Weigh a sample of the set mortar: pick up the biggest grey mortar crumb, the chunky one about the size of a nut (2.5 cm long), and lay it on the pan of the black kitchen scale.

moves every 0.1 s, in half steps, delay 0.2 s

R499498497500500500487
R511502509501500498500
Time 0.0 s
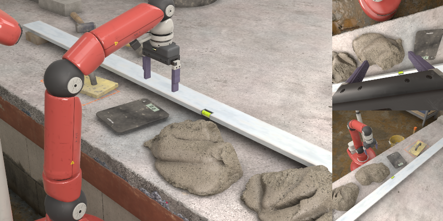C528 R496680615500600500432500573110e436650559

R529506526504500498483
R551512544505500496500
R566518558507500492486
R576522568508500491500
R577522569510500492486
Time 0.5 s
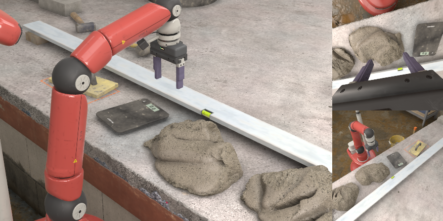C528 R504681622502600502432500573076e440650564

R576524568510500492500
R575526570511500490486
R573528569509500489500
R574530567508500491500
R572534566510500492500
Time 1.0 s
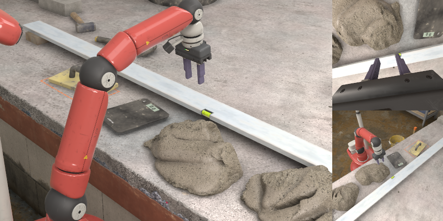C528 R525689642511599510432500573043e454656580

R572536566510500492500
R572538564509500489500
R570544562508500491500
R567546563510500492500
R565552562510500492500
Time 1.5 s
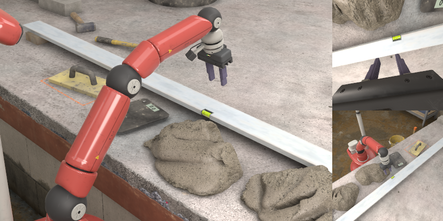C528 R545699660519597517432500573043e470668595

R563558558511500490500
R562562553511500490500
R552562545508500491500
R542560539507500492500
R529546529506500494500
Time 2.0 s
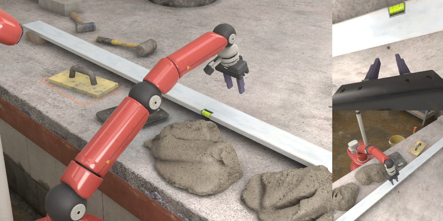C528 R562715677526593525432500573043e484687606

R520534517505500496500
R511520509
hold
hold
hold
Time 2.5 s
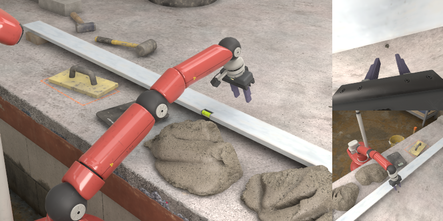C528 R569726683529592528432500573043e489696610

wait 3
R499498495
R497498493
hold
hold
R500504500
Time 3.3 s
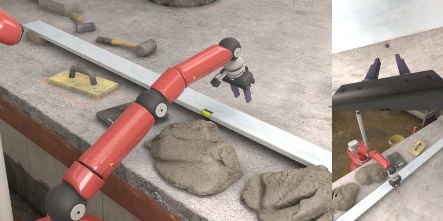C528 R569725682530591528432500573043e488694610

R506524506500508500500
R511546513500514500500
R511558513501516498500
R509554508501514498500
R505540503500508500500
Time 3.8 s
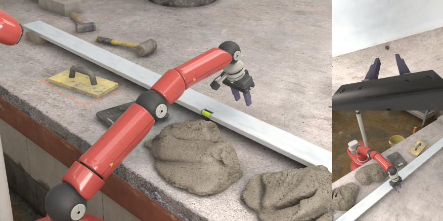C528 R570731684531592526436500577043e489697612

R503532502
R502520501
R501512498
R501506498
R501502498
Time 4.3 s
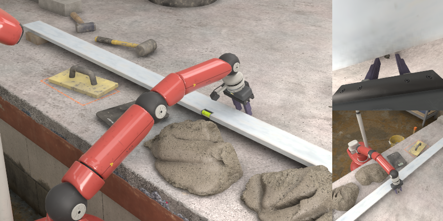C528 R571742686533591524441500581043e488699613

hold
hold
R500502500500500500470
hold
hold
R499502497
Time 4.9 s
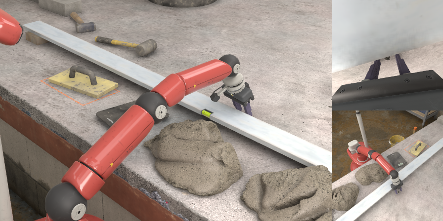C528 R572743686533591524441500581038e488699614

R499502497500500500494
hold
hold
R494480494
R486456489
R464428486
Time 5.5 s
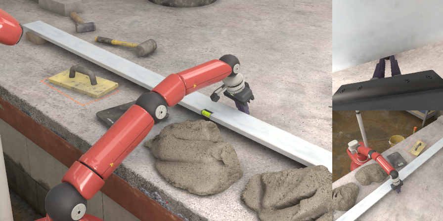C528 R572743686533591524441500581016e488699614

R445422483
R429424483
R419438484
R409450485
R404458485
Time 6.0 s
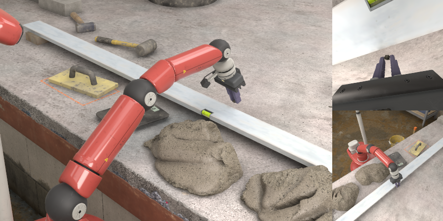C528 R560726683533591524441500580016e478684609

R403466487
R402474488
R398480491
R397486490
R397490490
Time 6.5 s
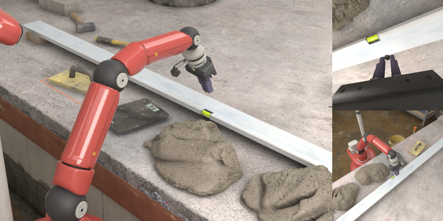C528 R534716680533591524441500581016e458666599

R397496490
R398502491
R397506493
R397512493
R399520494
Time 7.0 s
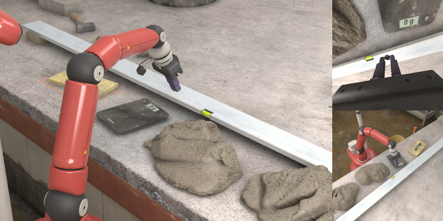C528 R506714678533591524441500581016e443657588

R402528493
R406538493
R415552494
R426562495
R451562496
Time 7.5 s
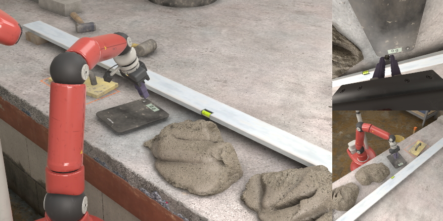C528 R479721677533591524441500581016e435653580

R476552497
R490538497
R497522498
R499510497
R500504500
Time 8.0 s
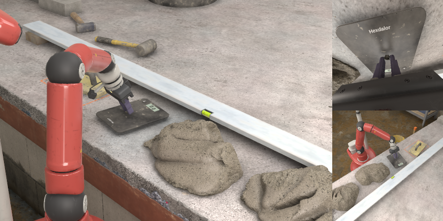C528 R467737676533591524441500581016e432653581

R500502500
hold
hold
R501500498500500500527
hold
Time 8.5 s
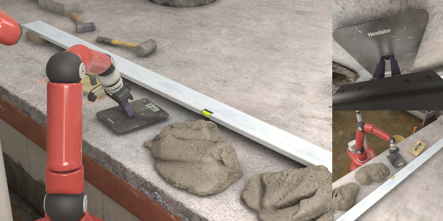C528 R467738676533591524441500581016e432653582

hold
hold
hold
hold
R498490499
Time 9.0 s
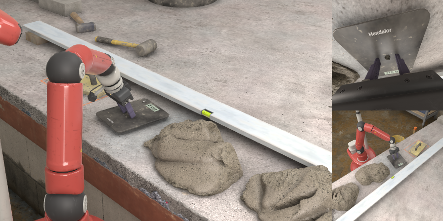C528 R467738676533591524441500581042e432654582

R499472497
R498448496
R496430495
R492420493
R490418489
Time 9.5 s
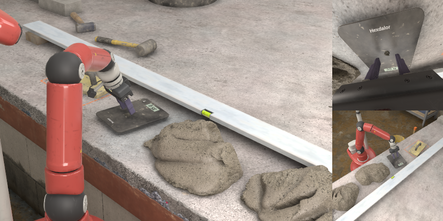C528 R467733676533591524441500581043e432653580

R490426489
R491440492
R492460493
R496482495
hold
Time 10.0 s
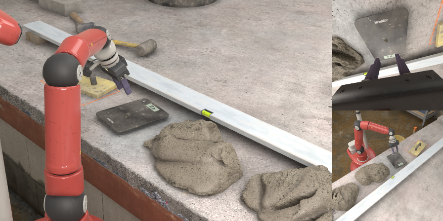C528 R464713674533591524441500581043e432651574

hold
hold
hold
R501500498
hold
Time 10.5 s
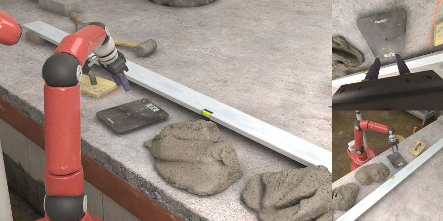C528 R464711674533591524441500581043e432651574

hold
hold
hold
hold
hold
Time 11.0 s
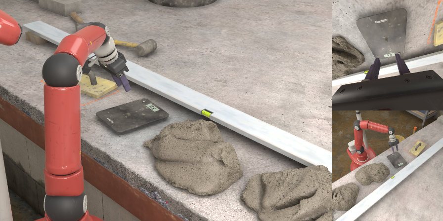C528 R464711674533591524441500581043e432651574

done
